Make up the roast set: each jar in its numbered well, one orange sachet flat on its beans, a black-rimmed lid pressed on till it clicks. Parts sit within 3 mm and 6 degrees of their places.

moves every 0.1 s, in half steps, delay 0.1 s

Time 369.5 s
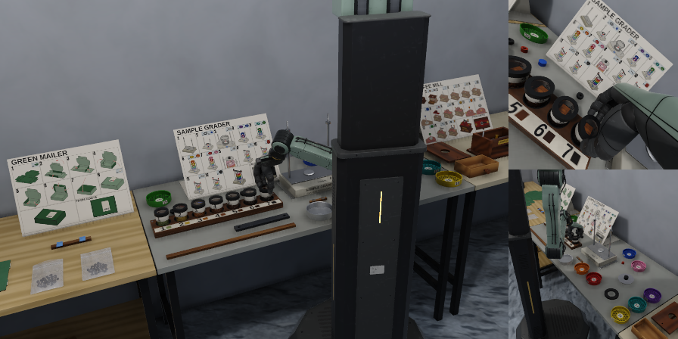C524 R495705685499600501457499590048t519520649i531588650m507588649r486551568e594664635

Rt500501500i500501500m500501500
Rt500498500i500503500m500503500
Rt501494500i500507500m500507500r500499503
Rt501491500i499509500m501510500r500499506
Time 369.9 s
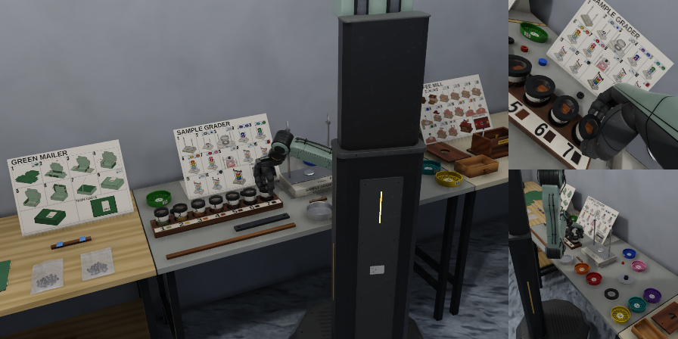C524 R495705685500600500457499590052t519519648i532591650m507590649r486551568e594664635

Rt501495500i499506500m501506500r500499506
Rt500499500r500499507
Rr500499506
R500498500r500499504
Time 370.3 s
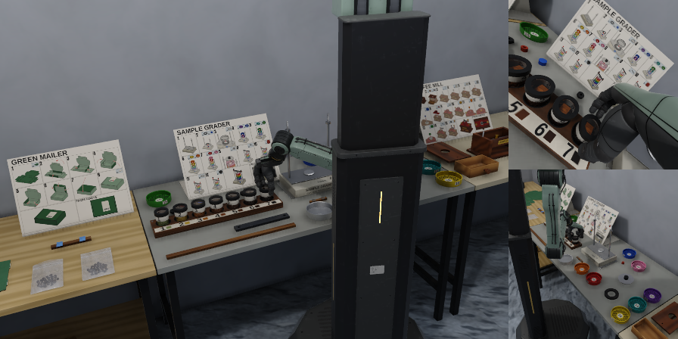C524 R495705685500600500457499590066t519513648i531598650m508598649r487549576e594664635

R500486500r500499502
R500470500
R500444500
R500422500
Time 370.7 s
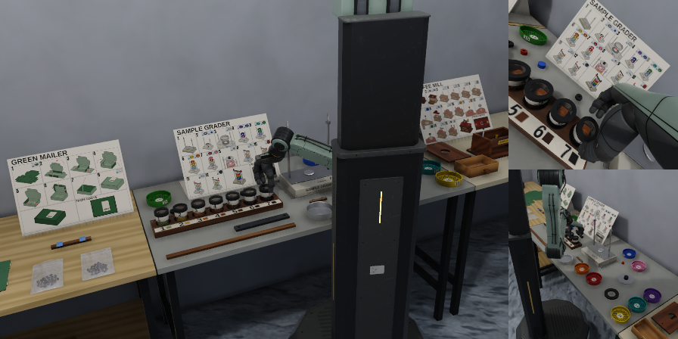C524 R495701685499600500457499590065t519514648i531598650m508598649r487548579e593664635

R500414500
R500422500
R500454500
hold
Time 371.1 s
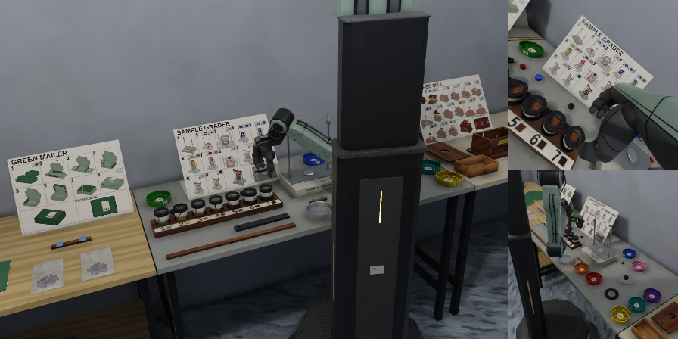C524 R495683685499600501457499590065t519514648i531598650m508598649r487548579e587665637

hold
hold
hold
hold
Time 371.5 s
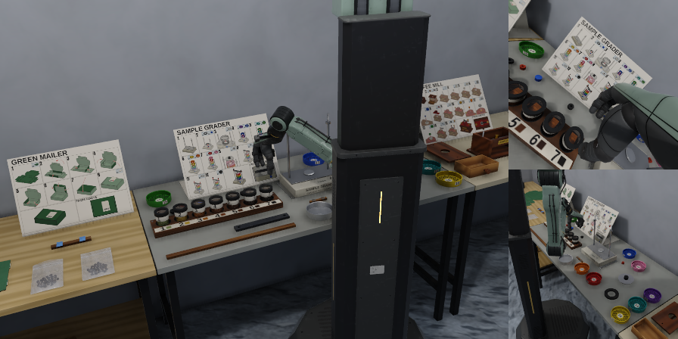C524 R495683685499600500457499590065t519514648i531598650m508598649r487548580e586665637

hold
hold
hold
hold
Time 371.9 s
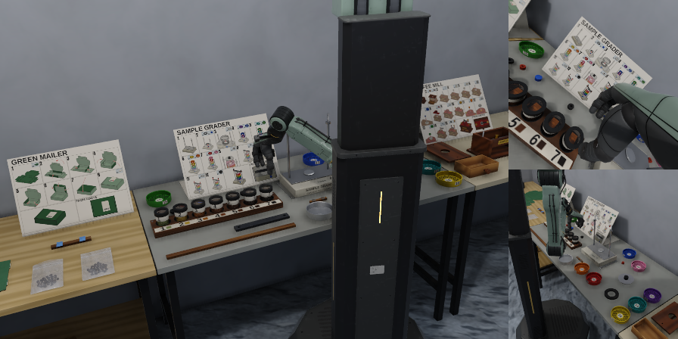C524 R495683685500600500457499590065t519514648i531598650m508598649r487548580e586665637

done
